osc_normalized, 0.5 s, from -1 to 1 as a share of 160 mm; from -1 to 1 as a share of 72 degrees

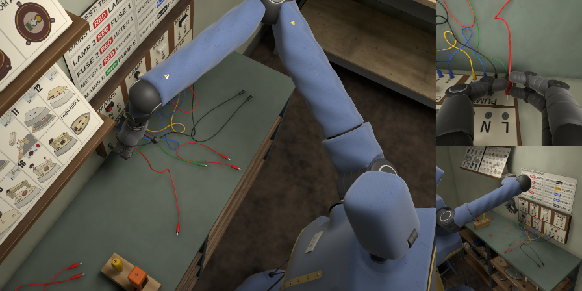R 794 -184 244, 23 -2 -97, 11 99 1, 2, tips 0 -14 159, 15 9 161, -15 12 160. Base. Camera 353 367 1489, 12 -47 -87, -92 -37 7

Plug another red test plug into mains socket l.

[0.251, -0.041, 0.000, 0.008, 0.003, -0.025, 1.00, 0.000, 0.000, 0.000, 0.000, 0.000, 0.000, 0.000, 0.000, 0.000, 0.000, 0.000, 0.000]
